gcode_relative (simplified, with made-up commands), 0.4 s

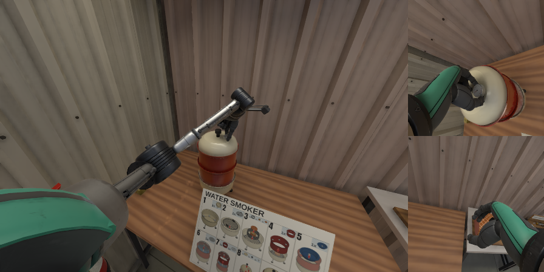R 534 -421 404, 32 31 -90, 94 -20 27, 40, tips 15 19 124, 23 74 126, 6 74 125, -10 40 66, -21 39 59. L 633 259 394, -9 16 -98, -84 -55 -2, 19, tips 16 -23 125, 15 -70 126, 6 -44 74, -10 -40 66, -21 -39 59. Base. Head 32 26. Camera 95 48 691, 75 47 -46, 53 -85 -2

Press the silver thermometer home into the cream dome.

T1 G91 G1 X0.0 Y0.0 Z0.0 A0.0 B0.0 C0.0 S40.1
T2 G91 G1 X0.8 Y0.3 Z0.0 A0.0 B0.0 C0.0 S2.6
T2 M100 (thumb) -0.1 -10.1 -3.2
T2 M100 (index) 0.9 9.2 -3.7
T2 M100 (middle) 0.1 -0.3 -5.7
T2 M100 (ring) 0.0 -0.5 -4.8
T2 M100 (little) 0.3 0.0 -4.6
